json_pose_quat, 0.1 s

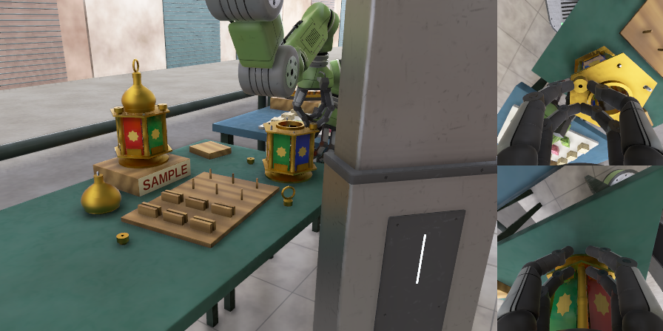R 392 -18 42, -13 35 -93, -93 -36 0, 17, tips 19 -17 147, 18 17 147, -18 16 147, -18 -17 147. L 335 15 163, 12 -2 -99, 8 100 -1, 16, tips 19 16 145, 18 -16 146, -18 -4 140, -18 5 141. Base. Camera -697 400 422, 92 -19 -34, -20 -98 0
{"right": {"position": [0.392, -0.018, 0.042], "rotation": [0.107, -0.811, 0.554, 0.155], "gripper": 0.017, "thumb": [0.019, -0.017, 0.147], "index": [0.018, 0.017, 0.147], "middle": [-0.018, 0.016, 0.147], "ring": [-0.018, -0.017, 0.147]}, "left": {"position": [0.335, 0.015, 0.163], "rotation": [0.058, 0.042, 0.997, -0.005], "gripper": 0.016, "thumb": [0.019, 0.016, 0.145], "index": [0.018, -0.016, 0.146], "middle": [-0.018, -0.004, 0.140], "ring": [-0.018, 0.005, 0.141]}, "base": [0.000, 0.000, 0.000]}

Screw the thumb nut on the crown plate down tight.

{"right": {"position": [0.391, -0.018, 0.036], "rotation": [0.105, -0.812, 0.554, 0.152], "middle": [-0.018, 0.022, 0.149], "ring": [-0.018, -0.018, 0.147]}, "left": {"position": [0.336, 0.012, 0.163], "rotation": [0.057, 0.103, 0.993, -0.009], "gripper": 0.000, "thumb": [0.018, -0.017, 0.126], "index": [0.023, 0.030, 0.113], "middle": [-0.018, 0.027, 0.118], "ring": [-0.018, -0.026, 0.119]}}
